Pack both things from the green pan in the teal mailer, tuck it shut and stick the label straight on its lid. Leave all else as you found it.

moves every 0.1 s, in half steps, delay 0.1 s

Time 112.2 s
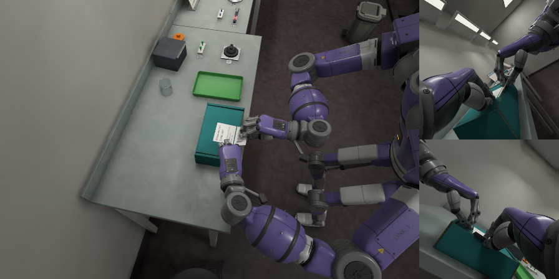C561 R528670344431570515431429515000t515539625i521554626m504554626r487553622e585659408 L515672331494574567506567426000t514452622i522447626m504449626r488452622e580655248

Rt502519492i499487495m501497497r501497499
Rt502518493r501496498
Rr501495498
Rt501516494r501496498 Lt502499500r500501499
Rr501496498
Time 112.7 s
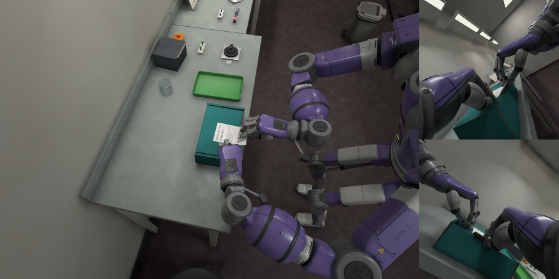C561 R528670344430570516431429515000t516541624i522553626m505553624r487550622e585659408 L515672331494574567506567426000t514452622i522447626m503448626r487453622e580655248

R498500500
R496498500
R494494501
R492492501m500499500
R492492501
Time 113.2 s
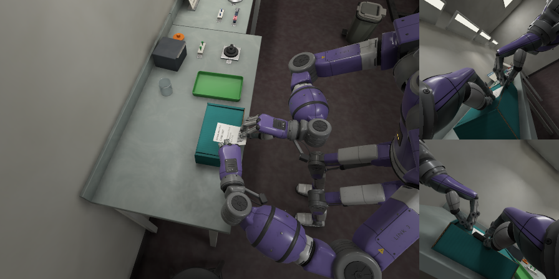C561 R527670344431570516431429515000t515541625i522552626m505553624r487550622e585659409 L515672331494574567506567426000t514452622i522447626m503448626r487453621e580655248

R490490501
R490490501e494488502
R492492501
R494492501
R494492501
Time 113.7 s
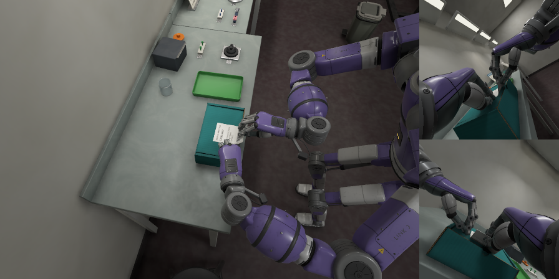C561 R526667345431570515431429515000t515542624i522552626m505553625r487548621e584657409 L515672331494574567506567426000t514452622i522447626m503448626r487453621e581655248

R494492501t502516494m500497499
R492492503
R492490503
R492490501
R492492501
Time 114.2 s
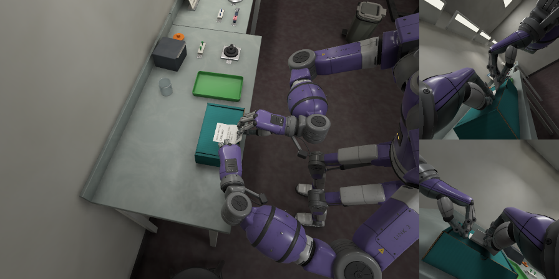C561 R525665345431571515431429515000t515542624i522552626m504553625r488547621e584656409 L515672331494574567506567426000t514452622i522447626m503448626r487453621e581655248

R492494503
R492496503
R494498501
R498500500
hold
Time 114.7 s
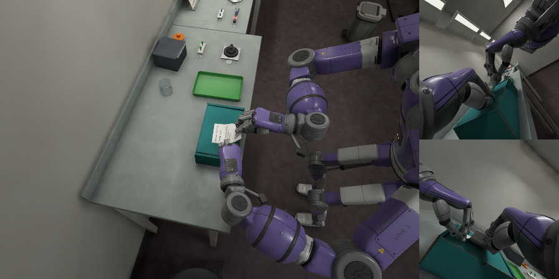C561 R523663345431570515431429515000t515542624i522552626m504554626r488547621e583655409 L515672331494574567506567426000t514452622i522447626m503448626r487453621e580655248

hold
L500500500500500500500
hold
Li498507498m501503499r500496500
Rt503515494m500496497 Lm501503498
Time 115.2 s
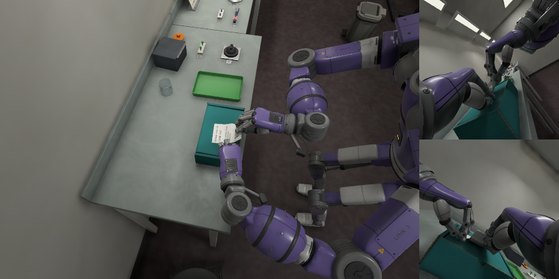C561 R523663345431570515431429515000t515542624i522552626m504554626r488547621e583655409 L515671331494574567505567426000t514452622i522447626m503449626r487454621e581655248

L500500500t502497499r500497500
Li499508497
Lt502495499i499509497
Lt502494497
Lt502493496i499509496m500504498r500501500
